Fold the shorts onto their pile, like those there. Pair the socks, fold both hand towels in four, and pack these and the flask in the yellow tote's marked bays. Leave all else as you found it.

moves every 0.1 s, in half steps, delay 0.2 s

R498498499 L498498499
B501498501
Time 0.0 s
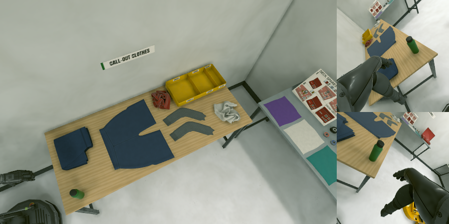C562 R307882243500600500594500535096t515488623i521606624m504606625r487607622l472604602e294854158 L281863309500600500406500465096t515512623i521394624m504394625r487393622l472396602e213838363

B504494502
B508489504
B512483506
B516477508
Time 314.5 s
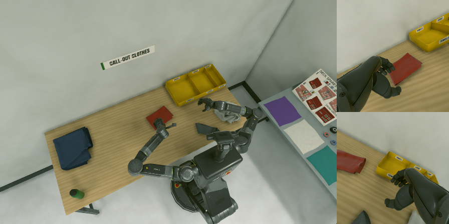C562 R594889469473596498455490589052t515514624i521580625m504580625r487580622l473582609e691869440 L513889427519596521545511411051t515486624i521420625m504420625r487420622l472417609e467840329

B483436500
R506498499 B483435500
B483432500
B483432499
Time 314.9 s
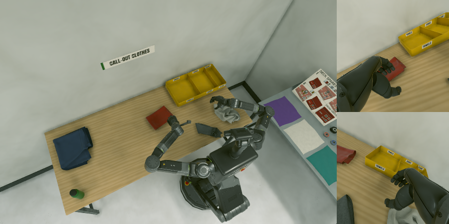C562 R619889474473596497455490589052t515514624i521580625m504580625r487580622l473582609e719870447 L538889433518596521545511411051t515486624i521420625m504420625r487420622l472417609e495840335

B483433499
B483432500
B483434500
B484438500
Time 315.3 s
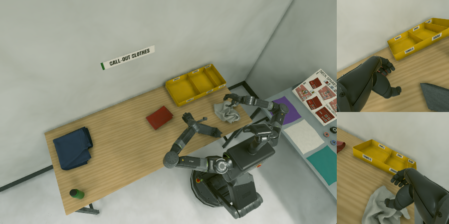C562 R653889482473596497455490589052t515514624i521580625m504580625r487580622l473582609e749870453 L572889440518596521545511411051t515486624i521420625m504420625r487420622l472417609e525840342

B485441500
B486444500
B487449499
B488454499
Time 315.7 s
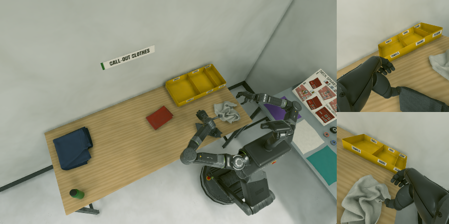C562 R679889488473596497455490589052t515514624i521580625m504580625r487580622l473582609e775870459 L598889446518596521545511411051t515486624i521420625m504420625r487420622l472417609e551840348

B490460500
B491466500
B493473500
B495480500
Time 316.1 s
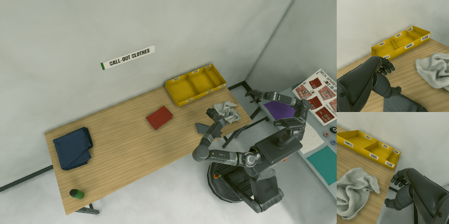C562 R695889491473596497455490589052t515514624i521580625m504580625r487580622l473582609e794870463 L613889450518596521545511411051t515486624i521420625m504420625r487420622l472417609e569840352

B497487500
B498494500
hold
hold
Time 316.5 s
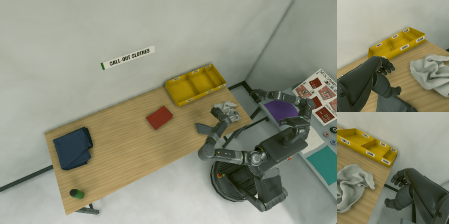C562 R701889493473596497455490589052t515514624i521580625m504580625r487580622l473582609e800870465 L619889451518596521545511411051t515486624i521420625m504420625r487420622l472417609e576840353

hold
hold
R509496501499498502500 L515498510499502502500
R516494501501496503500 L528498519499506502500
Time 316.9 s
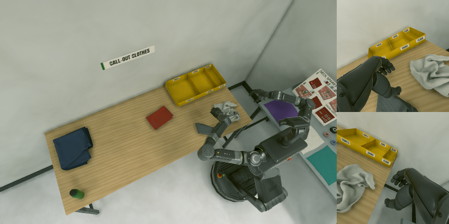C562 R700889492473596498455490589052t515514624i521580625m504580625r487580622l473582609e800870464 L619889451518596521545511411051t515486624i521420625m504420625r487420622l472417609e576840354

R524494504501494503500 L541500529498510503500
R527492503499494504500 L549502538497512505500
R532490507499492504500 L558504543497514505500
R535490509499490504500 L563504546495516504500e525484579
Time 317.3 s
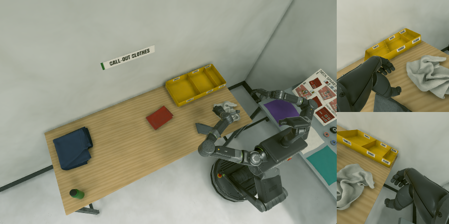C562 R704888493471596496452489587052t515514624i521580625m504580625r487580622l473582609e805868461 L627890457517597518539510408051t515486624i521420625m504420625r487420622l472417609e578839364

R537492510499490504500 L562506548495516504500e530484578
R536492512499492504500 L562506548497516505500e532486574
R536492512499492504500 L559510544497516505500
R536492512498490506500 L558512546497516505500
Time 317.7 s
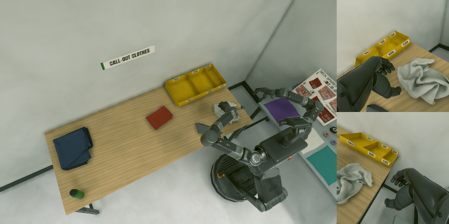C562 R712886496468595494447488584052t515514624i521580625m504580625r487580622l473582609e813864455 L640891467516598513528508404051t515486624i521420625m504420625r487420622l472417609e584836381

R534494513498490506500 L557512545498516503500
R533494515499492504500 L555512544498516503500
R533496515498490503500 L555516544497514505500e546502561
R534498518497488505500 L557518545497514508500e552502563
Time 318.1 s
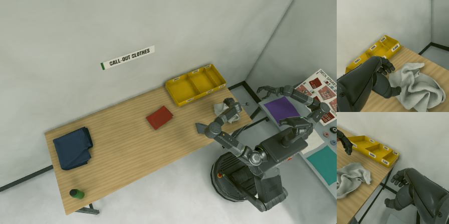C562 R720885499465593490441486579052t515514624i521580625m504580625r487580622l473582609e819860449 L653895478514599507514505401051t515486624i521420625m504420625r487420622l472417609e592836395

R536500522497488508500 L558524546497514508500e556504561
R541498525496488509500 L557530548499514509500
R540496527496488509500 L557538548499512509500
R537498527494488508500 L557546545497512508500
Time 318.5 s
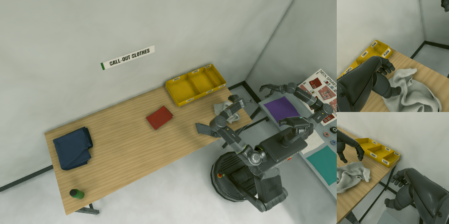C562 R727886504462591485435485575052t515514624i521580625m504580625r487580622l473582609e822858445 L664900488509600504505503400051t515486624i521420625m504420625r487420622l472417609e603837408

R532496524497488508500 L548552539497514508500
R526498519497488508500 L537554532499514509500e553526535
R518498512497490505500 L526556522499510509500
R513496506498492503500 L516556513499506504500
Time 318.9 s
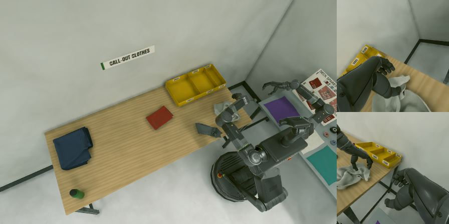C562 R735885510457588478429483569052t515514624i521580625m504580625r487580622l473582609e823858445 L675913497502600500494500400051t515486624i521420625m504420625r487420622l472417609e616844418

R509498501499496502500 L509562504499504502500
R504498501 L503560502502502501500
R503498499 L502552501
L500538500
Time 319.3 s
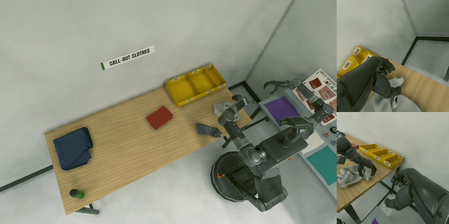C562 R737886511457587476428483567052t515514624i521580625m504580625r487580622l473582609e822858446 L677926499500600500491500400051t515486624i521420625m504420625r487420622l472417609e621852421

L499520497
hold
hold
hold
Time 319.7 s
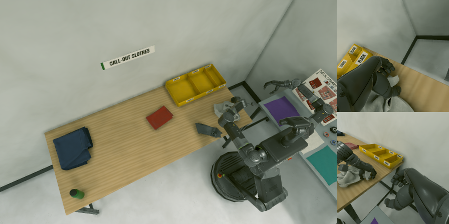C562 R737886511457587476428483567052t515514624i521580625m504580625r487580622l473582609e822858446 L677930499500600500492500400051t515486624i521420625m504420625r487420622l472417609e622856421

hold
hold
R498496496
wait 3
L502500497503500507500t500497500i500501500r501501500l500501500e512494508
L503502495507500512500t500492499i500504500m500502500r501502500l500502500e516488508
L506504494507498514500t500498500i500501500m500500501l500502500
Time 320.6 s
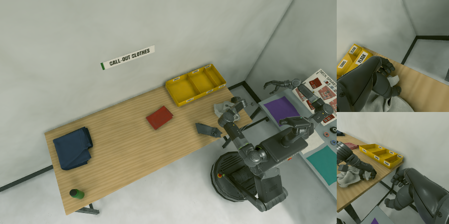C562 R737885511457587476428483567052t515514624i521580625m504580625r487580622l473582609e822859446 L677930499498600501492501400051t515486624i521420625m504420625r487420622l472418609e622855421

L503502495509498516500t500491499i500505500m500503500r500503500l500503500
L504506493507500514500t500501500i500501500m500502500l500502500
L503504495507500514500t500497500i500502500e514514504
L502502497t500504501i500499500m500501500
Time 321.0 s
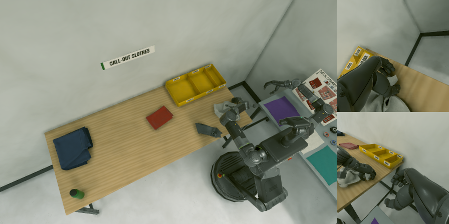C562 R737885511457587476428483567052t515514624i521580625m504580625r487580622l473582609e822858446 L678931499488599506492505400040t515479624i521425625m504422625r488423622l472421609e626854423

L502500497502500504500m500501500
L499500497t500504500
Lt500504500
Lt500501500i500502500m500502500r500502500l500502500
